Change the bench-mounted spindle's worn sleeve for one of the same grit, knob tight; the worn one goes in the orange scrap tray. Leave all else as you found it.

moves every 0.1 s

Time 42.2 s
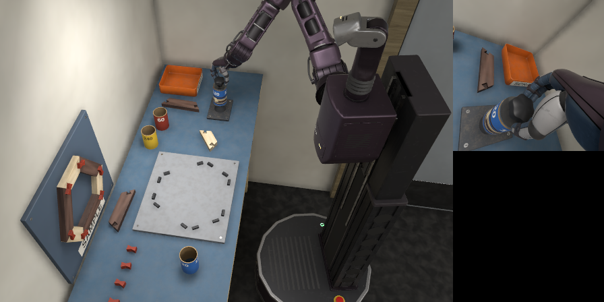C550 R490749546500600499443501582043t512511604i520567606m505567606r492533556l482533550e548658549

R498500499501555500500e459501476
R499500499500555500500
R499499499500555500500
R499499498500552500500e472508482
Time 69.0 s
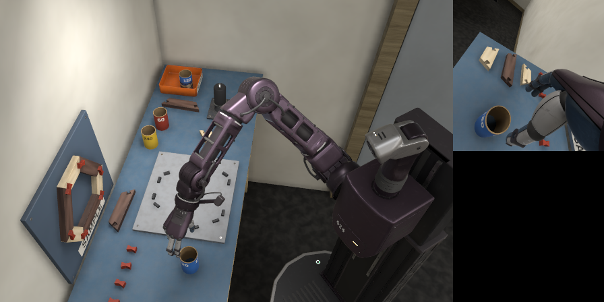C550 R467752378500600501451501413069t513498605i520580606m505580606r492534555l482533550e517674440

R506528500
R505521500
R503514500
R502507500
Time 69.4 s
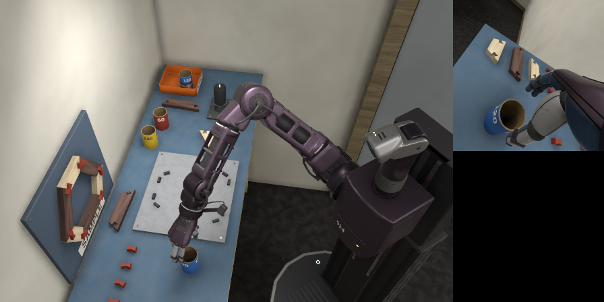C550 R469761378500600501451501413069t513498605i520580606m505580606r492534555l482533550e514677438

hold
R502499499
hold
R501500499
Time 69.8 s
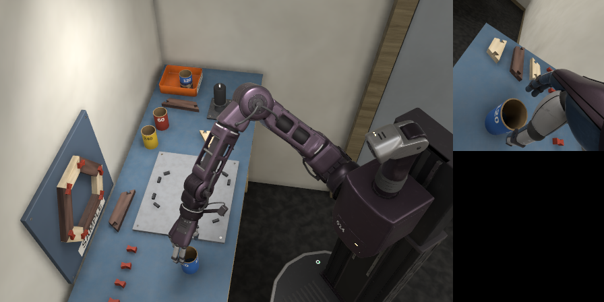C550 R469762378500600501451501413069t513498605i520580606m505580606r492534555l482533550e513677438

R501507499
R501514499
R501520499
R501523500
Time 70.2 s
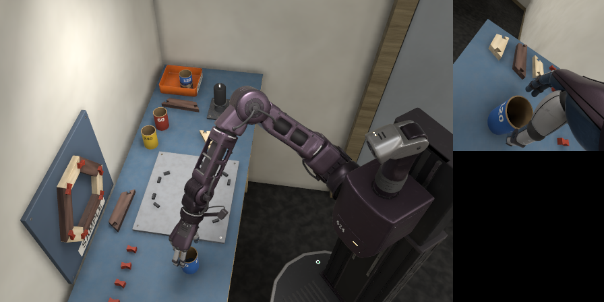C550 R469767378500600501451501413069t513498605i520580606m505580606r492534555l482533550e511680437

R501520500
R501515500
R501507499
hold
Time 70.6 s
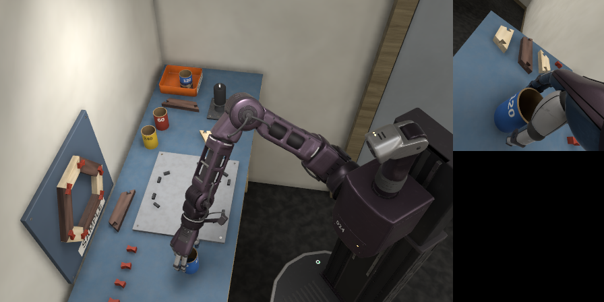C550 R469774378500600501451501413069t513498605i520580606m505580606r492534555l482533550e508683436

hold
hold
R501500500t500505500i500496500m500496500
hold
Ri500496500m500496500
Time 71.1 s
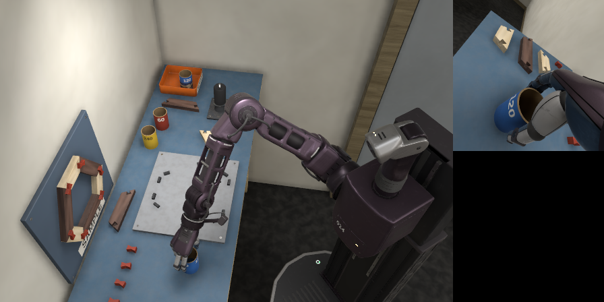C550 R469774378500600500451501413062t513502605i520577606m505577606r492534555l482533550e508683436

Rt500504500i500496500m500496500
Rt500504500i500496500m500495500
Rt500504500i500496500m500495500
Rt500504500i500496500m500495500
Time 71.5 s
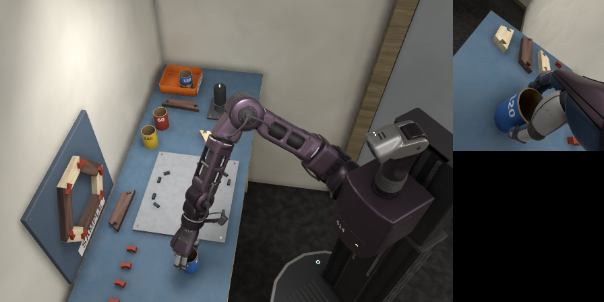C550 R469774378500600500451501413054t513506605i520573606m505573606r492534555l482533550e508683436

Rt500504500i500496500m500495500
Rt500504500i500495500m500495500
Rt500499500m500500499
Rt500505500i500499500m500497499
Rt500515498i499496499m500493498r500500498l500500498
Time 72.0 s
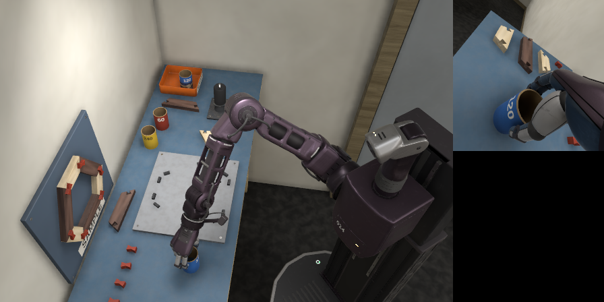C550 R469774378500600500451501413049t513507605i520568606m505569605r492534555l482533550e508683436

Rt501524497i499492499m500489498
Rt501523496i499490498m500489497r500500497l501500498
Rt502524496i499488499m500486497l501501498
Rr500500498
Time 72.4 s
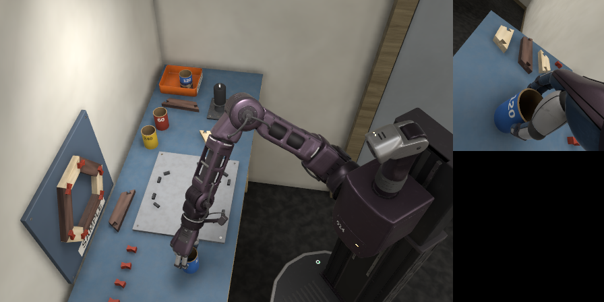C550 R469774378500600500451501413045t513510604i520568605m505568605r492534553l482533548e508683436

Rr500500498l500500498
Rr500500498l500500498
hold
R501497499t501524495r500500498l500500498
R501492499e500494502
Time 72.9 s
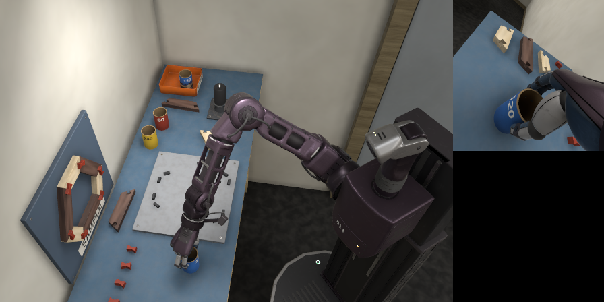C550 R469774378500600500451501413045t513510605i520567606m505567605r492534550l482534545e508683436

R501484500e499486502
R501478500r500501499l500501499e500479502
R502474500e502477502
R502475499e502478502
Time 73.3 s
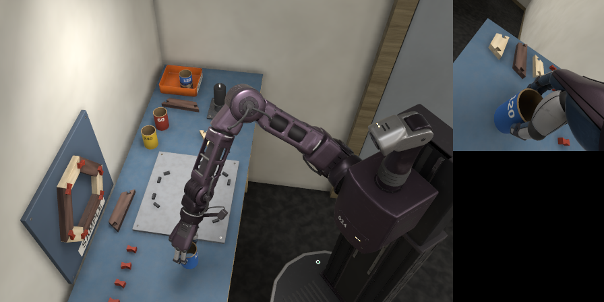C550 R469765378500600500451500413045t513510604i520567606m505568605r492535548l482534543e509675436

R501479499e500480501
R501479500r500501499l500501499e500480501
R501479500e500480501
R501480499e500481501
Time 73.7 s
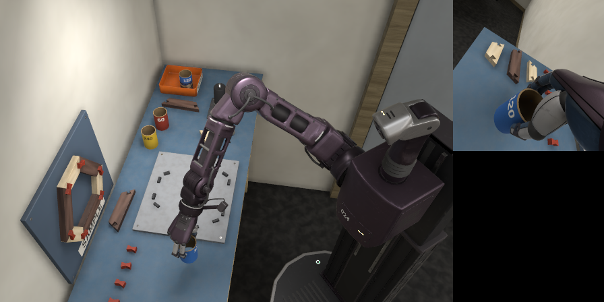C550 R469756378500600500451501413045t513510604i520567606m505568605r492535547l482535542e509666436

R501481499e499482501
R501480500e499481501
R501482500e498481500
R501489499e497487499
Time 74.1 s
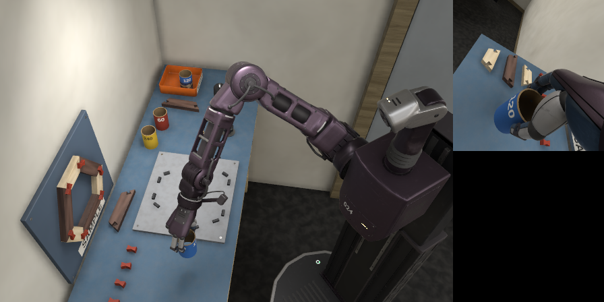C550 R469748378500600500451501413045t513510604i520567606m505568605r492536547l482535542e508658436

hold
hold
R501499500
hold
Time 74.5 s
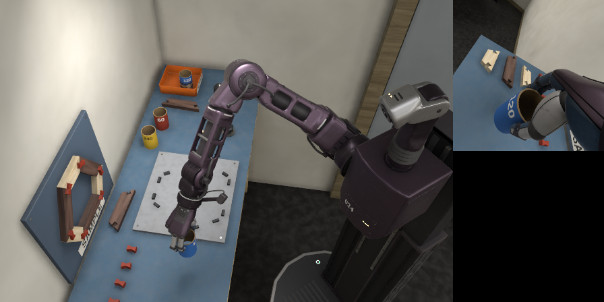C550 R469747378500600501451501413045t513510604i520567606m505568605r492536547l482535542e508656436

hold
R502497508499501500500
R502495518499502500500
R501493530500504501500
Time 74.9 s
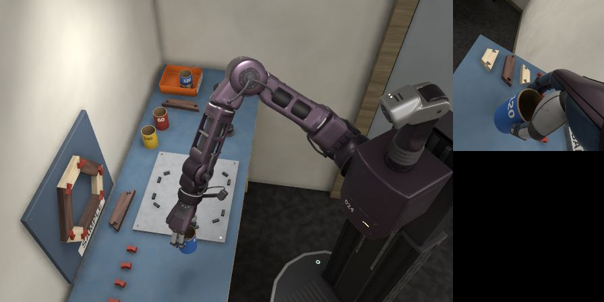C550 R469746382500600500449500414045t513510604i520567606m505568605r492536547l482535542e509656440

R502491538501505500500
R502489544500505500500
R502488549500506500500
R502488551500507500500
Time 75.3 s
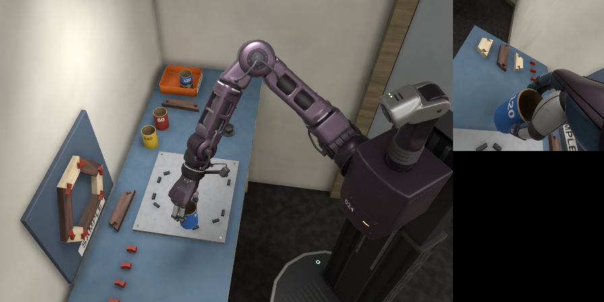C550 R469742401500600499443499418045t513510604i520567606m505568605r492536547l482535542e516654455

R502488551501507500500
R502488551501507500500
R501488550501507500500
R501490545501507500500
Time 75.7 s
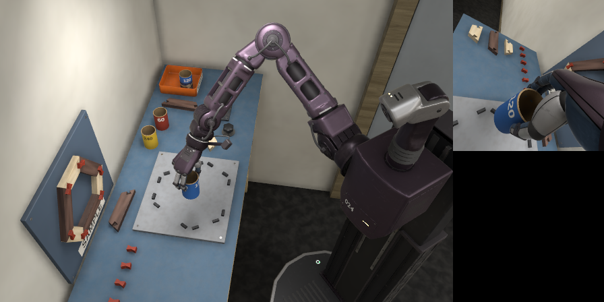C550 R470737423499600499434499425045t513510604i520567606m505568605r492536547l482535542e528654471

R501491538501506500500
R501493528
R501495518501502499500
R500497509
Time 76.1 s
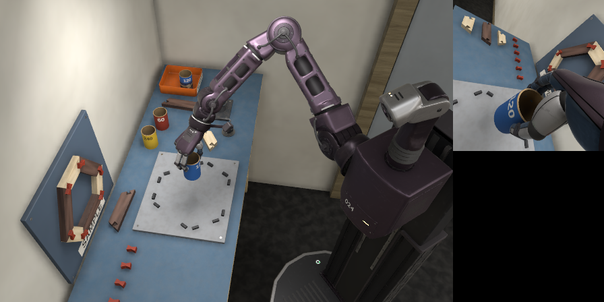C550 R470735436500600499430499429045t513510604i520567606m505568605r492536547l482535542e535655478

hold
hold
hold
hold
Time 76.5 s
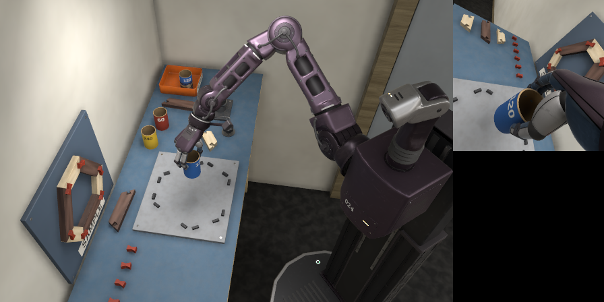C550 R470734436500600500430500429045t513510604i520567606m505568605r492536547l482535542e536655478

hold
R499500499t500523495r499501500
hold
hold
hold
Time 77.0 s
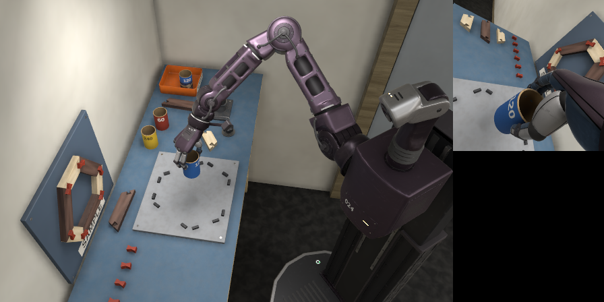C550 R470735436500600500430500429045t512510604i520567606m505568605r491536547l482535542e535655478

R501499499 B500499499
B500494493
B499485480
B497474466
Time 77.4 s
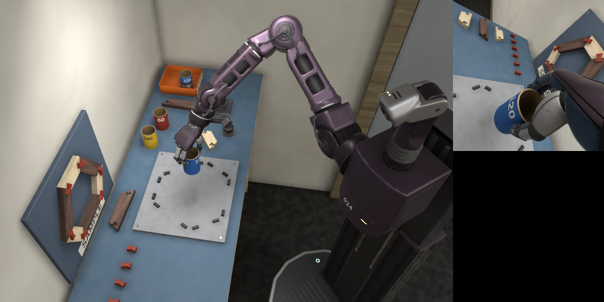C550 R470734442500600500428500431045t512510604i520567606m505568605r491536547l481535542e536655482

B496465454
B495457444
B494451436
B494448432
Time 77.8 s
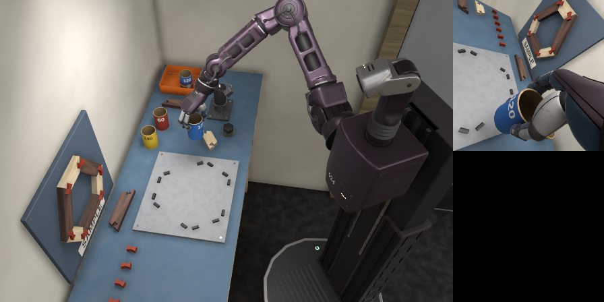C550 R471735482500600500417500444045t512510604i520567606m505568605r491536547l481535542e544655510

B493448432
B493451435
Rt502524496i499489498 B494454439
B496461448
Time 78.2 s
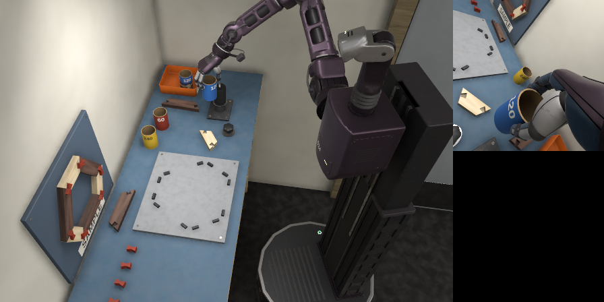C550 R481735523500600500409500459045t512510604i520567606m505568605r491536547l481535542e560655540

B497469459
B498479472
B499490487
hold
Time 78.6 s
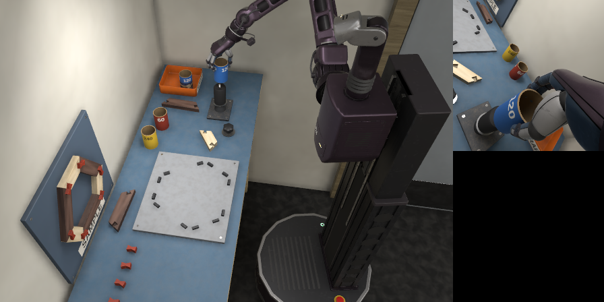C550 R491734548500600499405499470045t512510604i520567605m505567605r491536547l481535542e568654553

hold
hold
hold
hold
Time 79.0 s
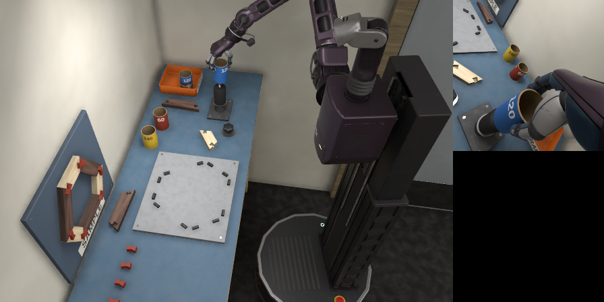C550 R491734546500600500405500469045t512510604i520567605m505567605r491536547l481535542e568655553

hold
hold
R499507496
R498515495
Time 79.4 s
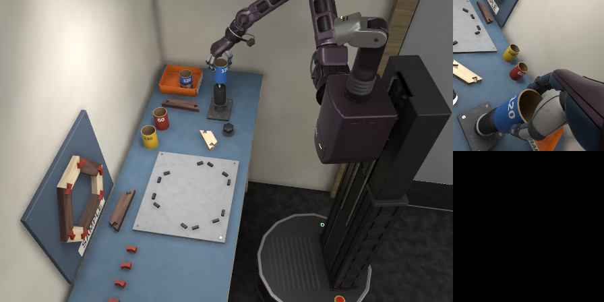C550 R491735546500600500405500469045t512510604i520567605m505567605r491536547l481535542e568655553

R498516496
R499514497
R500511498t503524495m500488497
R500509499
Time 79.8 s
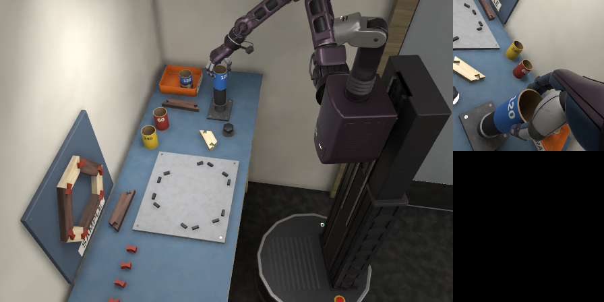C550 R490742545500600500405500469045t513510604i520567605m505567605r491536547l481535542e564658554

R500510499
R500512499
R501519498
R501529499
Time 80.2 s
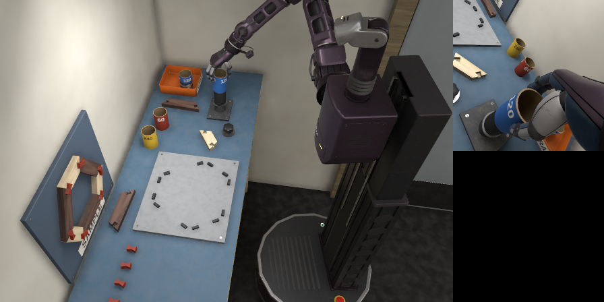C550 R490747545499600500405499469045t514510604i520567605m505567605r491536547l481535542e562661555

R500531499
R501531499
R502522498
R502515498
